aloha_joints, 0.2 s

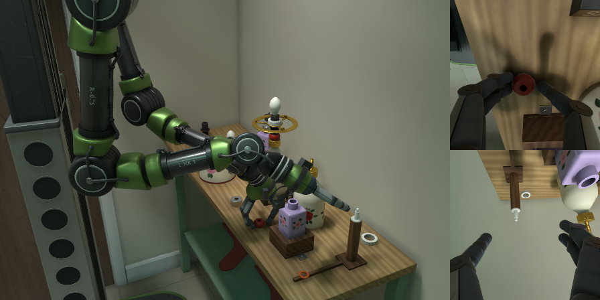R joints 13 -17 119 -24 -45 -90, 530 -305 226, 75 21 -62, -26 97 1, 108, tips 0 -63 146, 12 62 147, -12 62 147. L joints -47 9 72 -33 -56 -122, 440 -90 17, -2 0 -100, 100 -2 -2, 38, tips 0 28 145, 12 -27 146, -12 -27 146. Torso joints 698. Base. Camera 90 -1108 792, 21 87 -44, 97 -25 -3
[-0.812, 0.152, 1.256, -0.568, -0.979, -2.126, 0.30, 0.000, 0.028, 0.145, 0.012, -0.027, 0.146, -0.012, -0.027, 0.146, 0.230, -0.296, 2.082, -0.411, -0.785, -1.578, 0.85, 0.000, -0.063, 0.146, 0.012, 0.062, 0.147, -0.012, 0.062, 0.147, 0.698, 0.000, 0.000, 0.000]

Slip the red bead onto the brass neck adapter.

[-0.813, 0.150, 1.257, -0.567, -0.980, -2.126, 0.24, 0.000, 0.025, 0.145, 0.012, -0.022, 0.146, -0.012, -0.023, 0.146, 0.230, -0.296, 2.082, -0.411, -0.785, -1.579, 0.86, 0.000, -0.063, 0.146, 0.012, 0.062, 0.146, -0.012, 0.062, 0.147, 0.698, 0.000, 0.000, 0.000]
